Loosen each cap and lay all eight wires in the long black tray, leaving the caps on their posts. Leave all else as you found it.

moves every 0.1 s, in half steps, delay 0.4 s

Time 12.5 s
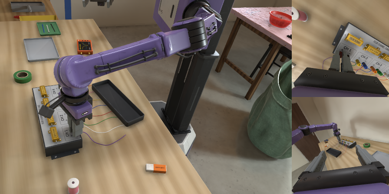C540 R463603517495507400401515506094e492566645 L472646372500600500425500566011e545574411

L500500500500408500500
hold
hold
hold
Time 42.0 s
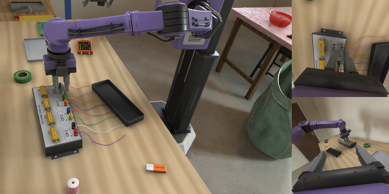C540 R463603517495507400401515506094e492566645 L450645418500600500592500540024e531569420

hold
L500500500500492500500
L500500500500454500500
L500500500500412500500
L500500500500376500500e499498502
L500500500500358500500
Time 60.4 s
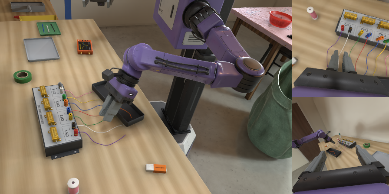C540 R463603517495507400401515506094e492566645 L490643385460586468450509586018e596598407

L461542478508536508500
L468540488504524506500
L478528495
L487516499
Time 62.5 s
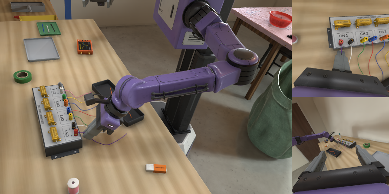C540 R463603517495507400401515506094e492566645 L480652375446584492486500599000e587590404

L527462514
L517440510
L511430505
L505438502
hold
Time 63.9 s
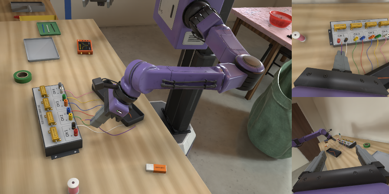C540 R463603517495507400401515506094e492566645 L484640377446584492486500599000e594595406

L514500596483548508500
L512500595483548508500
L513500598483548508500
L513500598483548508500
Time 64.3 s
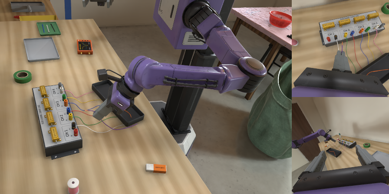C540 R463603517495507400401515506094e492566645 L486640389443582497506508600000e600599409

L513500598485548509500
L514500596485548509500
L514500596486548507500
L516502597483548508500e514500508
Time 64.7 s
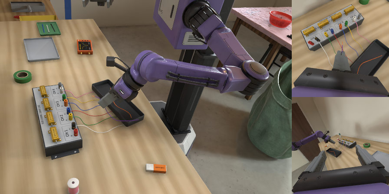C540 R463603517495507400401515506094e492566645 L487640402440580504527516595000e603602411

L515506594484546506500
L513520580487538505500
L511538559492526503500
L506550536
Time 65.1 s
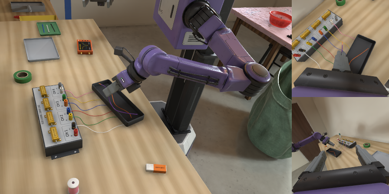C540 R463603517495507400401515506094e492566645 L489640417438578512549526583000e607605413

L503552517
L501538507
L501522503
hold
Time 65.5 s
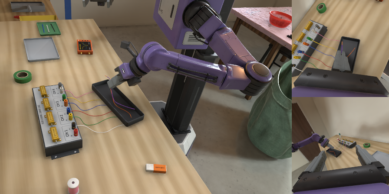C540 R463603518495507400401515506094e492566645 L491643430440577519565534568000e608604414

hold
hold
hold
L500500500500500500517
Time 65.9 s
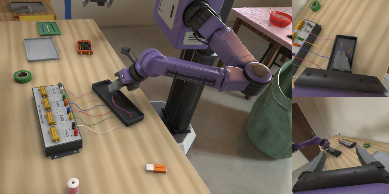C540 R463603517495507400401515506094e492566645 L492649432440577521566534566000e608605414

hold
hold
hold
hold
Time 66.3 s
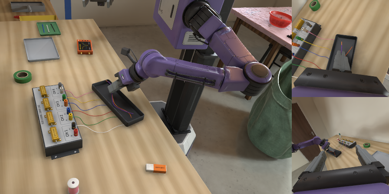C540 R463603517495507400401515506094e492566645 L492650432440577521566534567017e608605414

hold
hold
hold
L500476500
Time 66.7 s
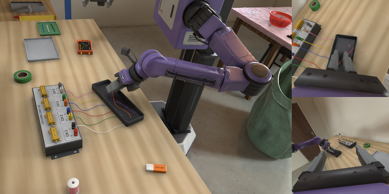C540 R463603517495507400401515506094e492566645 L492650432440577521566534567018e608605414

L499454497500498500500
L493444482504486500500
L488450462510470498500
L484466443512458497500
L481480430513452495500
L480494426513452495500
L479502423515450496500
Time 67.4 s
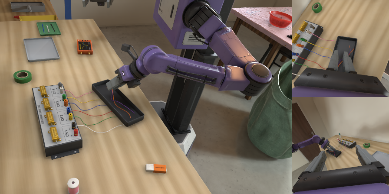C540 R463603517495507400401515506094e492566645 L491644431439577519564533569018e608605414

L479506423515450496500
L481508424515450496500
L481506424513450495500
L482508422513450495500
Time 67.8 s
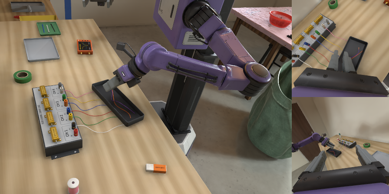C540 R463603517495507400401515506094e492566645 L488640420438577510546526585018e606604413

L482508422513450495500
L482506422512450497500
L484508423512450497500
L483508425512450497500
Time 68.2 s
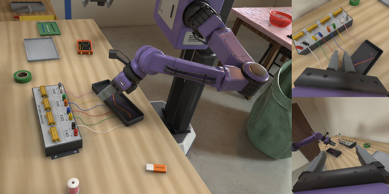C540 R463603517495507400401515506094e492566645 L486642409438579500522518596018e603603411

L483510425513450495500
L481514428513450495500
L477526437513450495500
L474536451513452495500
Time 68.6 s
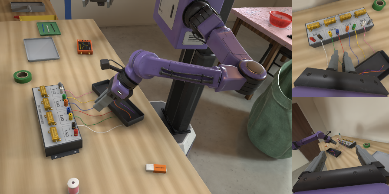C540 R463603517495507400401515506094e492566645 L483643398441580491499511599018e599600409

L473544466511464496500
L477542479507476499500
L483530488
hold
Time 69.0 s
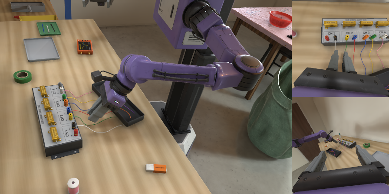C540 R463603517495507400401515506094e492566645 L480645387447583482473504596018e593594406

hold
L500502500
hold
hold
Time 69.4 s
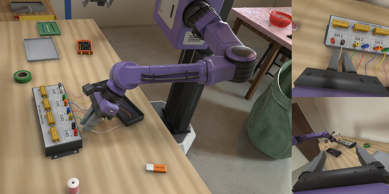C540 R463603517495507400401515506094e492566645 L476652382452585477457500590018e584587404

L500500500500500500497
L500500500500500500496
hold
L500500500500500500497
hold
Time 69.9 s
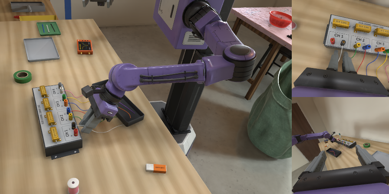C540 R463603517495507400401515506094e492566645 L476652382451584477457500590018e584587404

L500500500500500500497
hold
L500500500500500500497
hold
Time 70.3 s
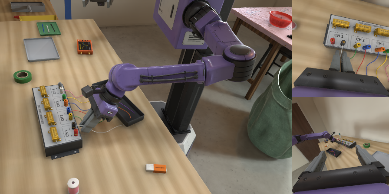C540 R463603517495507400401515506094e492566645 L476652382451584477457500590011e584587404

hold
L507500503
L516500507
L524498511
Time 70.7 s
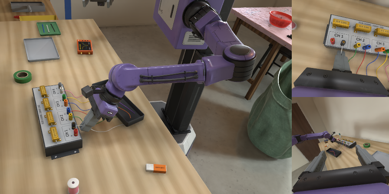C540 R463603517495507400401515506094e492566645 L476652382451584477457500590000e584587404

L525494513
L518478508
L505454502
L489432495
L471420487
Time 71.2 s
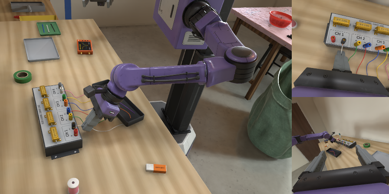C540 R463603517495507400401515506094e492566645 L478652383451584477457500590000e586588404

L465420485
L471424487
L483438495
L495460498
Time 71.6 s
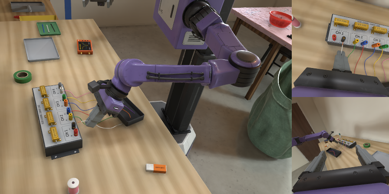C540 R463603517495507400401515506094e492566645 L479645383451584477457500590000e588590405

hold
hold
hold
hold
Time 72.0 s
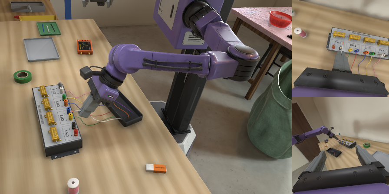C540 R463603517495507400401515506094e492566645 L475634381452585477457500590000e585586404

L504502519495514498500
L509504539491528496500
L514506557486542496500
L516506562485546495500
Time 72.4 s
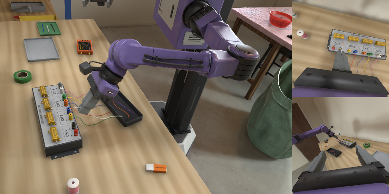C540 R463603517495507400401515506094e492566645 L475633381451584477457500590000e585585404

L517508565485548495500
L517508565485548495500e524520504
L517508565485548494500
L520508564485548494500
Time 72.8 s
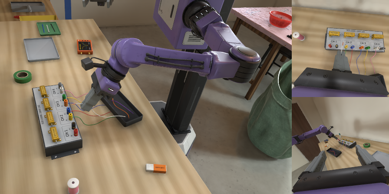C540 R463603517495507400401515506094e492566645 L476633387450584480470505595000e587588404

L520508564485548494500
L519508565485548495500
L519508565485548495500
L519508565485548495500
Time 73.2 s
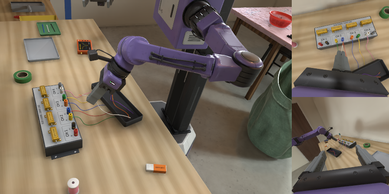C540 R463603517495507400401515506094e492566645 L479635398448585487499515599000e592592405

L519508565485548494500
L519508565485548494500
L520508564485548494500
L520508564485548495500
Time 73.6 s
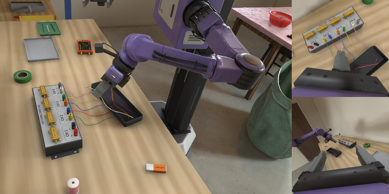C540 R463603517495507400401515506094e492566645 L482636408448585493525523594000e594595406

L520508564485548495500
L520510564485548494500
L520512564485548494500
L519518561485546494500
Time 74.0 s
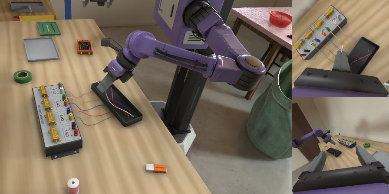C540 R463603517495507400401515506094e492566645 L485637417450586499546528584000e595595407

L517536551489536495500
L512554536
L507562523498510499500
L504558511
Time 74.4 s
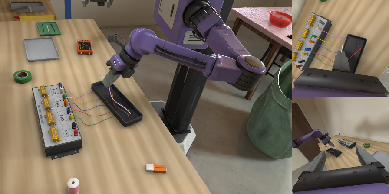C540 R463603517495507400401515506094e492566645 L488639427453588504566533567000e596596407

L503540503
L502522501
hold
hold
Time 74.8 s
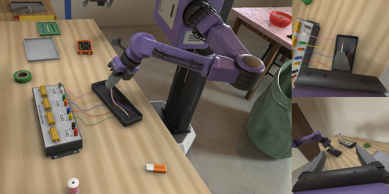C540 R463603517495507400401515506094e492566645 L489648433455589506575534557000e595595407

hold
L500500500500500500518
hold
hold
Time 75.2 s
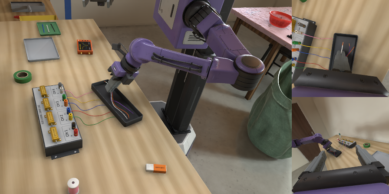C540 R463603517495507400401515506094e492566645 L489650433454589507575534557000e595595407

hold
hold
hold
hold
hold
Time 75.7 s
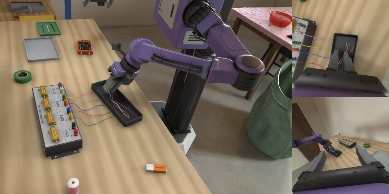C540 R463603517495507400401515506094e492566645 L489650433454589507575534557019e595595407

L500476500
L500458500503494499500
L500456500521460496500
L500472500543420493500
L500488500559386491500
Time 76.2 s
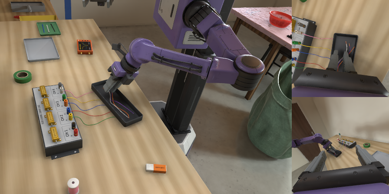C540 R463603517495507400401515506094e492566645 L489650433454589507575534557019e595595407

L498494495563374491500
L488486468548392495500
L476476437528418501500
L465480406511438505500
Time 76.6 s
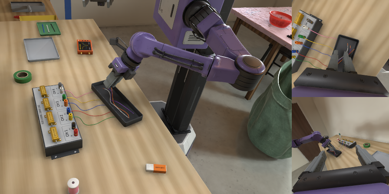C540 R463603517495507400401515506094e492566645 L489644433455589507553521582019e595596407

L461494386504448506500
L458506374499452506500
L457510369499452506500
L456514371498452505500
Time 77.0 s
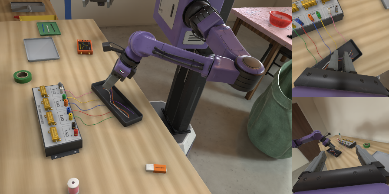C540 R463603518495507400401515506094e492566645 L487642425453588502505501600019e595596407

L458518378498454505500
L459530401498458505500e453458488
L460542428498464505500e449462491
L466546454498476505500
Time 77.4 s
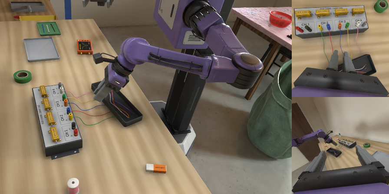C540 R463603517495507400401515506094e492566645 L481643408451587491482500598019e592593406

L472542474498486504500
L482530487
hold
hold
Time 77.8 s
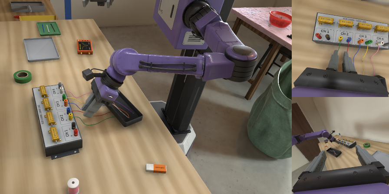C540 R463603517495507400401515506094e493566645 L474649392453586479459500591019e583585404

hold
hold
L499500502500500500497
hold
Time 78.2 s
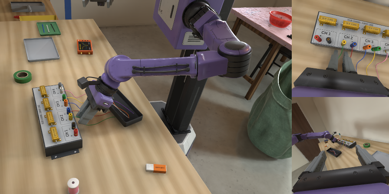C540 R463603517495507400401515506094e493566645 L472652391452585477457500590019e579584404

hold
L500500500500500500497
hold
L500500500500500500497
hold
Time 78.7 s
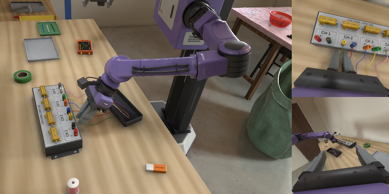C540 R463603517495507400401515506094e493566645 L472652391452585477457500590016e579584404

L502500501500500500497
hold
L502500501500500500497
L502500501
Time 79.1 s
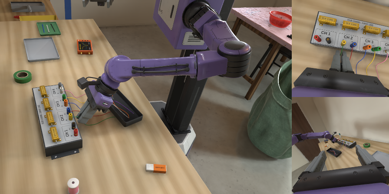C540 R463603517495507400401515506094e493566645 L472652391452585477457500590009e579584404

L511500505
L520498509
L526496511
L523490512
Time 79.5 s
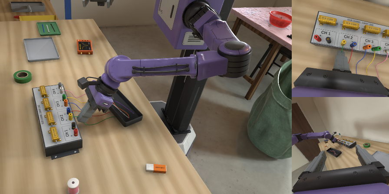C540 R463603517495507400401515506094e493566645 L472652391452585477457500590000e579584404

L515472506
L502452501
L478442490
L458442481
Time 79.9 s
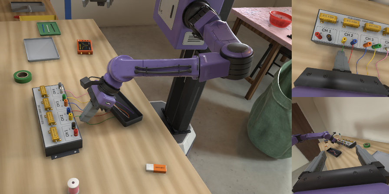C540 R463603517495507400401515506094e493566645 L474652392452585477457500590000e582586404

L451442478e453462497
L458440481
L474442489
L487446494
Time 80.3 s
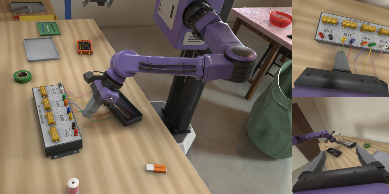C540 R464603517495507400401515506094e493566645 L475646392452585477457500590000e583585404

L495462498
hold
hold
hold
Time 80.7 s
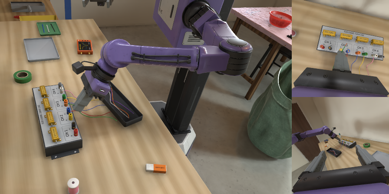C540 R463603517495507400401515506094e492566645 L469638389453585478457500590000e578582404

L500498500
hold
L503500503498502499500
L510504522495514498500
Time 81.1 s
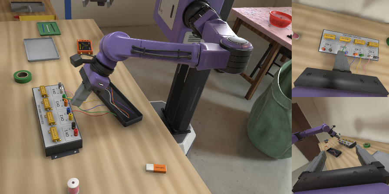C540 R463603517495507400401515506094e492566645 L468633389452585478457500590000e578581404

L523508543489526495500
L530510561485538495500
L535512570483544495500
L537512573481546494500
L537512573481546494500
L537514573481546494500
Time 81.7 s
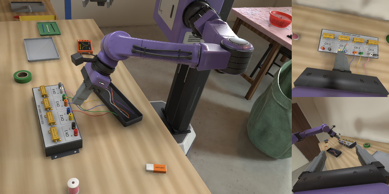C540 R463603517495507400401515506094e492566645 L470634392452585478464503593000e581583404

L537514573482546492500
L537514573482546492500
L537514573482546492500
L538514576482546492500
